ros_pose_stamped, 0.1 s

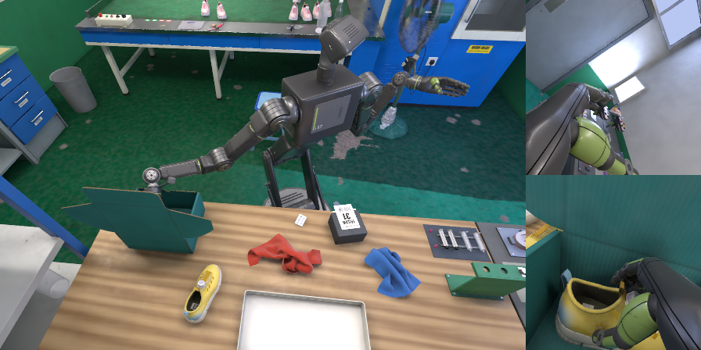R 147 -748 76, 45 18 -88, 76 -60 26, 69, tips 15 4 124, 21 87 125, 4 89 126, -13 88 121, -28 91 108. L 219 507 410, 97 -21 15, -20 -98 -4, 96, tips 15 12 123, 21 -106 124, 4 -106 125, -13 -107 122, -28 -104 102. Base. Camera 776 -607 1045, -58 26 -77, 42 91 0
right_pose: {position: {x: 0.1469, y: -0.7480, z: 0.0762}, orientation: {x: 0.859, y: 0.447, z: 0.247, w: 0.024}}
right_gripper: {position: 0.0687}
right_thumb: {thumb_x: 0.0153, thumb_y: 0.0043, thumb_z: 0.1244}
right_index: {index_x: 0.0209, index_y: 0.0875, index_z: 0.1254}
right_middle: {middle_x: 0.0039, middle_y: 0.0886, middle_z: 0.1256}
right_ring: {ring_x: -0.0125, ring_y: 0.0883, ring_z: 0.1213}
right_little: {little_x: -0.0280, little_y: 0.0914, little_z: 0.1085}
left_pose: {position: {x: 0.2189, y: 0.5068, z: 0.4100}, orientation: {x: 0.648, y: -0.081, z: 0.755, w: 0.066}}
left_gripper: {position: 0.0960}
left_thumb: {thumb_x: 0.0150, thumb_y: 0.0120, thumb_z: 0.1231}
left_index: {index_x: 0.0211, index_y: -0.1056, index_z: 0.1242}
left_middle: {middle_x: 0.0040, middle_y: -0.1062, middle_z: 0.1253}
left_ring: {ring_x: -0.0126, ring_y: -0.1069, ring_z: 0.1215}
left_little: {little_x: -0.0282, little_y: -0.1044, little_z: 0.1022}
base: {forward: 0.0000, left: 0.0000, turn_left: 0.000}

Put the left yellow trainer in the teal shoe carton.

right_pose: {position: {x: 0.1447, y: -0.7470, z: 0.1130}, orientation: {x: 0.859, y: 0.448, z: 0.248, w: 0.024}}
right_gripper: {position: 0.0764}
right_thumb: {thumb_x: 0.0153, thumb_y: -0.0017, thumb_z: 0.1244}
right_index: {index_x: 0.0209, index_y: 0.0944, index_z: 0.1254}
right_middle: {middle_x: 0.0039, middle_y: 0.0946, middle_z: 0.1256}
right_ring: {ring_x: -0.0125, ring_y: 0.0953, ring_z: 0.1213}
right_little: {little_x: -0.0280, little_y: 0.0964, little_z: 0.1065}
left_pose: {position: {x: 0.2188, y: 0.5069, z: 0.4100}, orientation: {x: 0.648, y: -0.081, z: 0.754, w: 0.066}}
